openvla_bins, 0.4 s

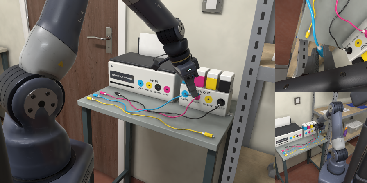R 187 3 838, 40 82 40, -15 -38 91, 12. Camera 458, 3 -93 -38

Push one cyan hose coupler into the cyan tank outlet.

106 117 170 131 63 102 0
